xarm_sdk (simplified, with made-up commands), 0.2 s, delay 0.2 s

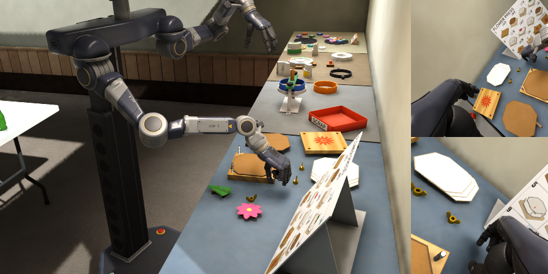R 669 14 895, 0 0 -100, 97 24 0, 17, tips 14 24 124, 15 69 125, 7 43 74, -10 40 66, -21 39 60. L 420 341 1266, 0 0 -100, -98 18 0, 96, tips 15 12 123, 21 -106 124, 4 -106 125, -13 -107 122, -28 -104 102. Base. Camera 1158 -1104 1658, -52 74 -44, 83 56 -5
right.set_servo_cartesian([669.4, 13.6, 894.6, -179.9, 0.0, 103.7])
right.set_gripper_position(147)
right.move_thumb(14.5, 24.4, 124.2)
right.move_index(15.1, 68.6, 125.0)
right.move_middle(6.7, 43.3, 73.9)
right.move_ring(-10.0, 40.0, 65.9)
right.move_little(-21.3, 39.2, 59.8)
left.set_servo_cartesian([420.3, 341.2, 1265.6, -179.8, 0.0, -100.2])
left.set_gripper_position(850)
left.move_thumb(15.1, 12.0, 123.1)
left.move_index(21.1, -105.7, 124.2)
left.move_middle(4.0, -106.2, 125.3)
left.move_ring(-12.5, -106.9, 121.5)
left.move_little(-28.1, -104.4, 102.2)
base.move(0.0, 0.0, 0.0)

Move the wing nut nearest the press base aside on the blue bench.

right.set_servo_cartesian([669.7, 13.7, 894.7, -180.0, -0.1, 103.7])
right.move_thumb(14.6, 24.2, 124.2)
right.move_index(15.0, 68.8, 124.9)
right.move_middle(6.6, 43.5, 73.6)
right.move_ring(-10.0, 40.0, 65.7)
right.move_little(-20.8, 38.9, 59.5)
left.set_servo_cartesian([420.4, 341.0, 1265.6, -179.8, 0.0, -100.2])
left.set_gripper_position(667)
left.move_index(15.8, -105.7, 124.2)
left.move_middle(5.0, -45.2, 89.6)
left.move_ring(-10.5, -43.7, 95.7)
left.move_little(-23.1, -55.0, 102.4)
